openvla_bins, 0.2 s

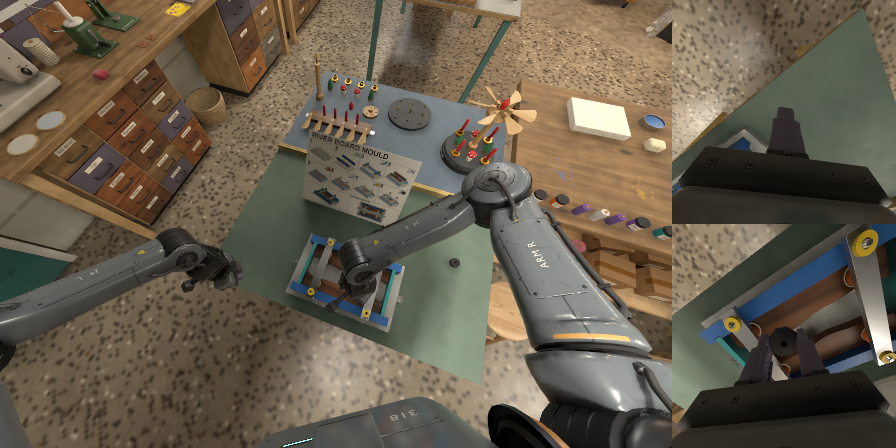R 57 219 731, 0 39 92, -77 -59 25, 34. L -327 176 744, 0 39 92, -36 -86 36, 0. Base. Head -12 67. Camera 1706, 0 -39 -92

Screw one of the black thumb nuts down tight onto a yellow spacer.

99 127 124 128 117 101 0 128 128 128 128 128 128 0 128 128 128 128 128
